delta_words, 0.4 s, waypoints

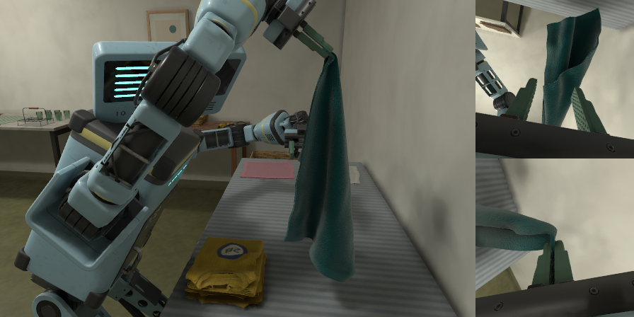R 181 -11 734, 78 62 -13, 61 -79 -10, 3. L 192 284 982, -15 26 -95, 99 -1 -16, 50. Base. Camera 1388, 0 29 96, 100 1 0

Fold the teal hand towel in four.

R away 1 tipaway 0 close 3 L right 0 B486558497
